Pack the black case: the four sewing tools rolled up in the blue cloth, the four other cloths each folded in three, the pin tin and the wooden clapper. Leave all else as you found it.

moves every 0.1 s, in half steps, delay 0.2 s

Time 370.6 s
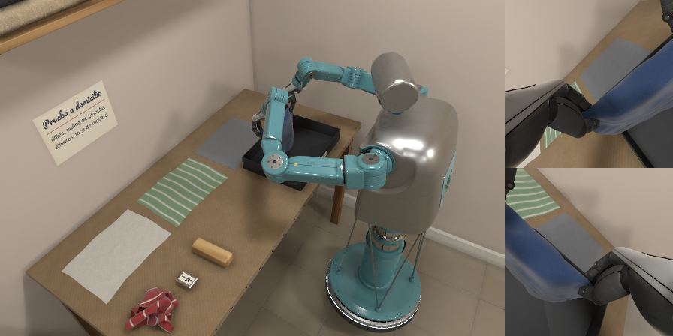C542 R531739607514599491419517556000t516541623i521556625m504557625e605716627 L501739563514599490581483444001t516460623i521444625m504443624e508714486

B501495500
B500495500
B500495500
B500495500
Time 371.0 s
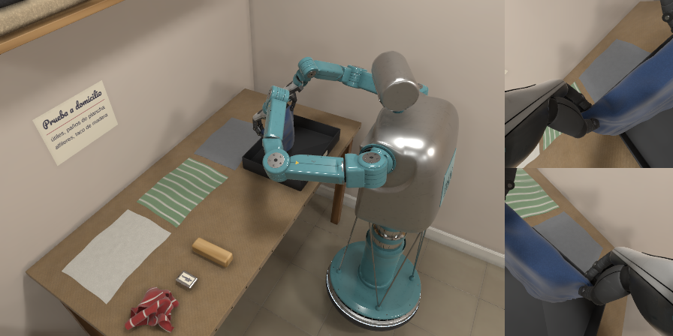C542 R532739609514599491419517556000t516541623i521556625m504557625e606716629 L502739565514599490581483444001t516460623i521444625m504443624e509714488

B500494500
B500494500
B500495500
B500495500
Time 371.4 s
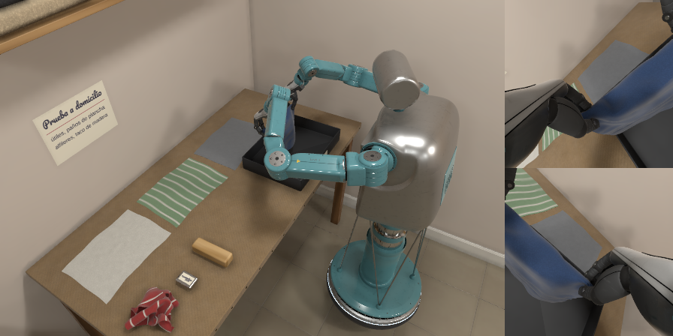C542 R533739610514599491419517556000t516541623i521556625m504557625e607716631 L503739567514599490581483444001t516460623i521444625m504443624e510714490

B500495500
B500495500
B500495500
B500495500
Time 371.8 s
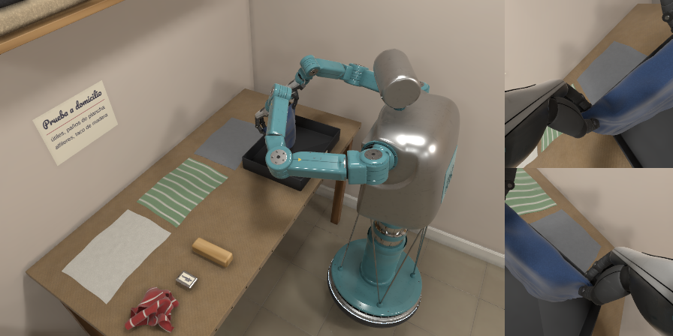C542 R535739612514599491419517556000t516541623i521556625m504557625e608716633 L504739569514599490581483444001t516460623i521444625m504443624e511714492

B501495500
B501495500
R500500500 B500495500
B500496500
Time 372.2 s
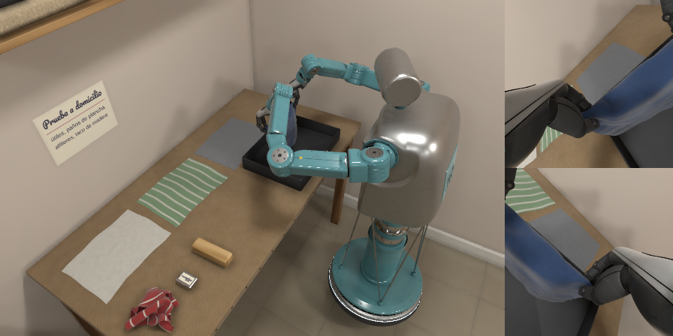C542 R536739614514599491419517556000t516541623i521556625m504557625e610716635 L506739570514599490581483444001t516460623i521444625m504443624e513714493

B500496500
B500496500
B500496500
B500497500
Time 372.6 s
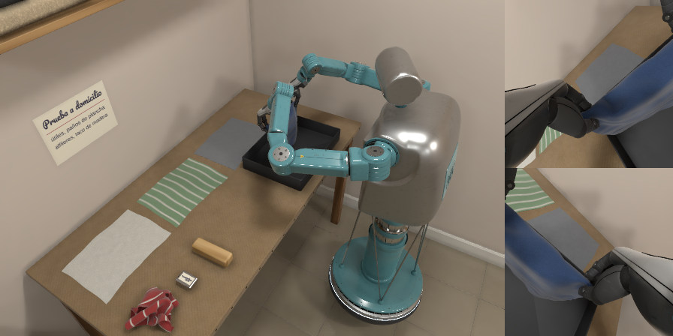C542 R537739616514599491419517556000t516541623i521556625m504557625e611716637 L507739572514599490581483444001t516460623i521444625m504443624e514714495

B500498500
B500498500
B500498500
B500498500
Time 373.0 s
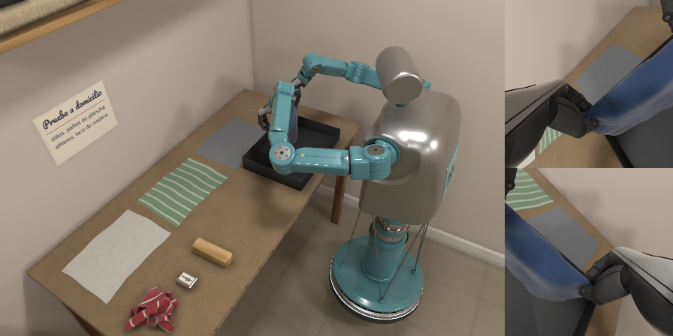C542 R538739617514599491419517556000t516541623i521556625m504557625e611716638 L508739573514599490581483444001t516460623i521444625m504443624e514714496

hold
hold
B500499500
hold
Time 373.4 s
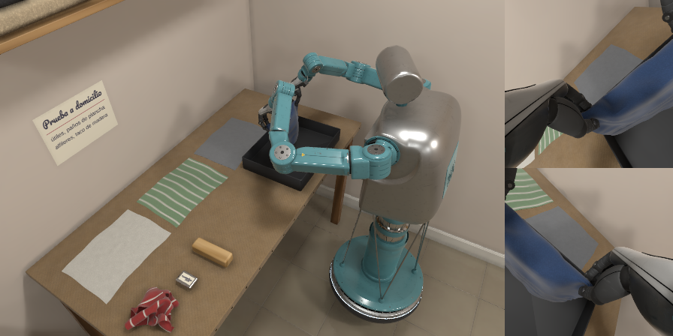C542 R538739618514599491419517556000t516541623i521556625m504557625e612716638 L508739574514599490581483444001t516460623i521444625m504443624e515714497

hold
hold
hold
hold
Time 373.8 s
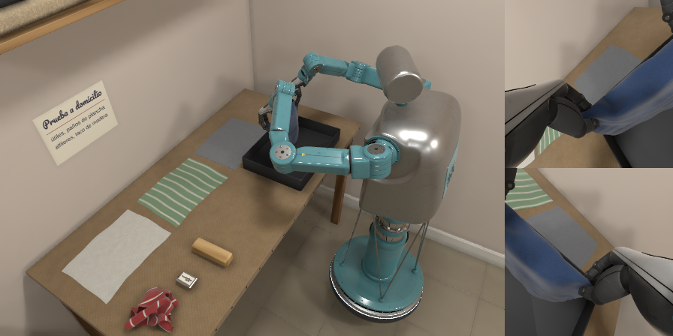C542 R538739618514599491419517556000t516541623i521556625m504557625e612716639 L508739574514599490581483444001t516460623i521444625m504443624e515714497

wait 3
R496512502498500499500 L496512502498500499500
R491524506498500496500 L491524506498500496500
R486536507496500495500 L486536507496500495500
R484540509496500495500 L483542508496500495500
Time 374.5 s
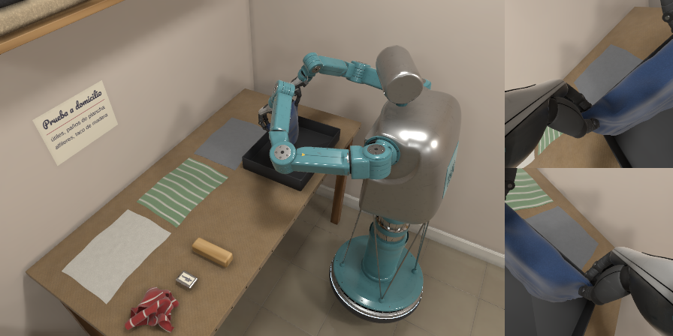C542 R538739618514599490419517556000t516541623i521556625m504557625e612716638 L508740574514598490581483444001t516460623i521444625m504443624e515715497

R484544509496500495500 L484544509496500495500
R484544509497500493500 L484542509497500493500
R488540507496500492500 L488542507496500492500
R492538504496500492500 L492538504496500492500
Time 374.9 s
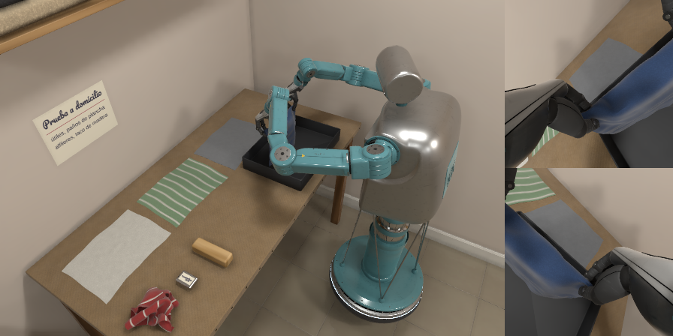C542 R535748620518598487420522555000t516541623i521556625m504557625e611719637 L505748576518598487580478444001t516460623i521444625m504443624e516718499

R500532500494500494500 L500532500496500492500
R508528496494500491500 L506528494494500491500
R514524490494500491500 L514524490494500491500
R519524486492500490500 L520522487494500491500
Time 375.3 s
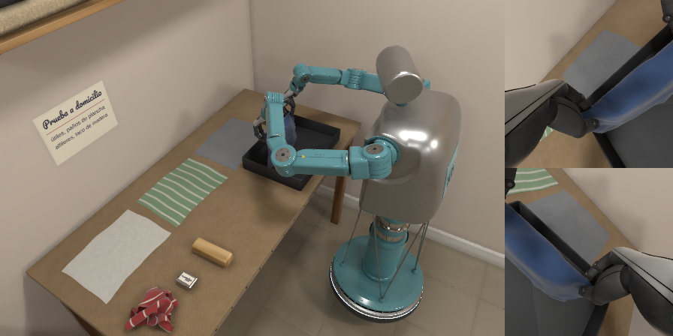C542 R533756620524596484421529554000t516541623i521556625m504557625e609722635 L503756577524596484579471445001t516460623i521444625m504443624e517721500

R522522486492500490500 L523522484492500490500
R523522487493500488500 L523524484492500487500
R522526486492500487500 L522526486492500487500
R520528487490500486500 L519528486492500487500
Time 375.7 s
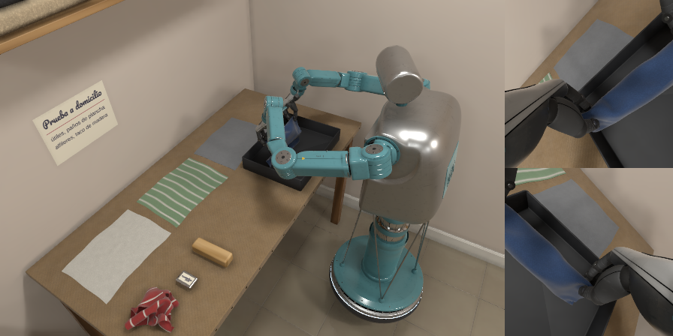C542 R537761617530593479423537553000t516541623i521556625m504557625e610725635 L507761574530593479576463447001t516460623i521444625m504443624e517724500

R520528487490500486500 L519528486492500487500
R522530486492500487500 L520530487490500486500
R519532486492500487500 L520532487490500486500
R519530486491500484500 L520532487490500486500
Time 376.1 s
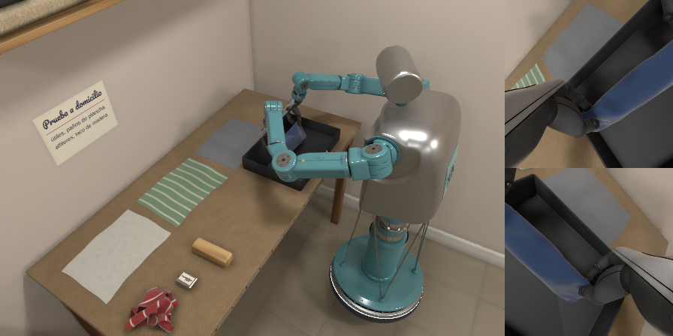C542 R542766614539588473427548550000t516541623i521556625m504556625e610728634 L512766571539588474572453450001t516460624i521445625m504443624e518727500

R520530487489500483500 L520530487490500486500
R520530487490500486500 L519530486489500483500
R519528486490500486500 L519528486489500483500e503508502
R518526488491500484500e496506495 L518526488490500486500
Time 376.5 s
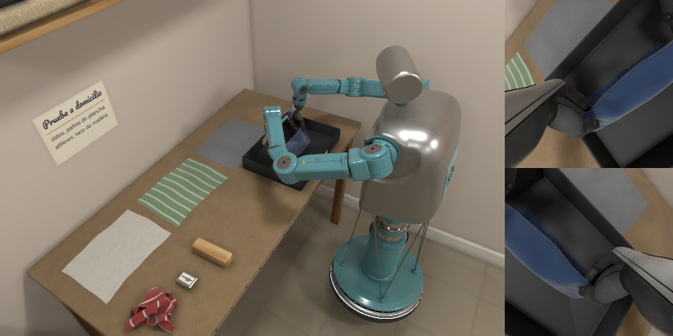C542 R547773611548581467433558546000t516541623i521556625m504556625e610732633 L517773568548582467567442454001t516460624i521445625m504443624e519731500

R517524489489500483500 L515524488490500486500
R517524489489500483500 L518524488489500483500
R518524488488500482500e494504491 L518524488488500482500
R518524488486500481500e493496493 L517524489486500481500
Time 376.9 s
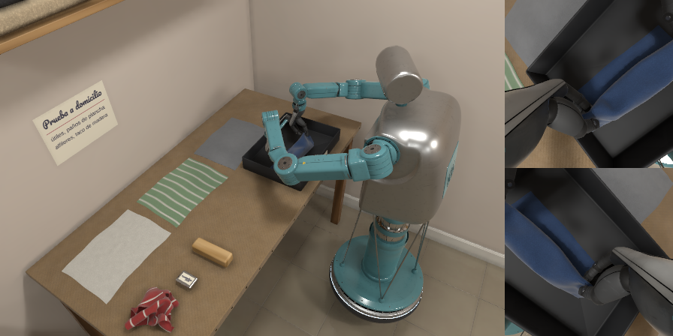C542 R551778608557573461440568542000t516541623i521556625m504556625e610734632 L521778565556573461560432459001t516460624i521445625m504443624e520733501

R517522489486500481500e489500491 L517524489486500481500e507502514
R514522490488500482500e490506486 L517522489488500482500e504498512
R514520490489500483500e490506486 L514518490489500483500e504500512
R514516490490500486500e491502489 L513516492491500484500
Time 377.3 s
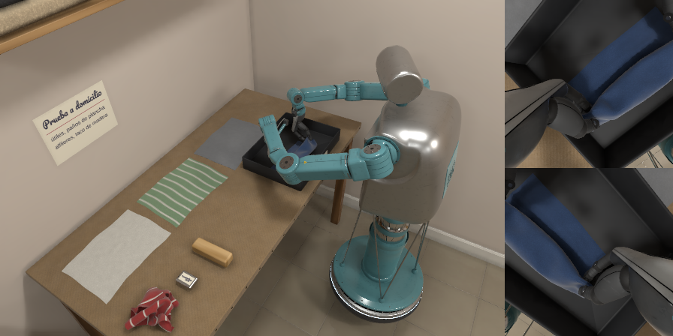C542 R555783605566560455450580534000t516541623i521556625m504556625e608734630 L525783562565561455550420466001t516461624i521445625m504444624e522735504

R512514493492500487500e491500492 L510514492492500487500
R508512496494500491500e493498493 L507512493494500491500
R504506498496500495500e495498497 L505508496496500495500
hold
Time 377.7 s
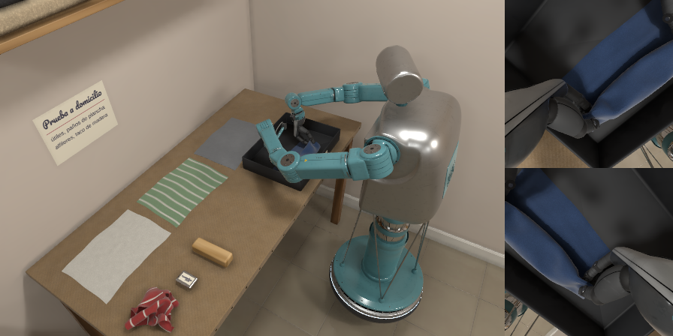C542 R558786603572549451459587528000t516541623i521556625m504556625e606735627 L528786560572550451541413472001t516461624i521445625m504444624e523735507

R500500500
hold
hold
R500504500499500497500 L500502500499500497500
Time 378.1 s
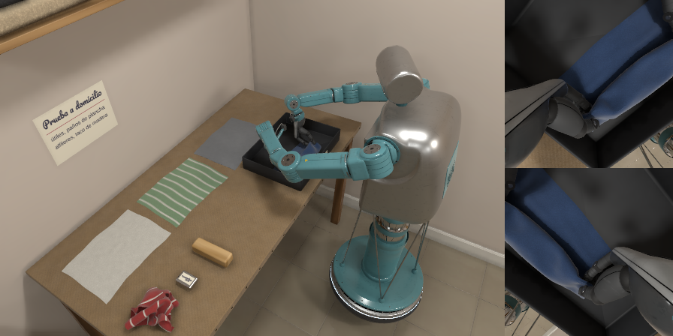C542 R559787603573547450461588526000t516541623i521556625m504556625e605735627 L529787559573547450539412473001t516461624i521445625m504444624e524736508

R500508500498500496500 L500508500498500496500
R500510500496500495500 L500512500496500495500
R502512501496500495500 L500512500494500494500
R503510499496500495500e489494491 L500510500496500495500e503494514
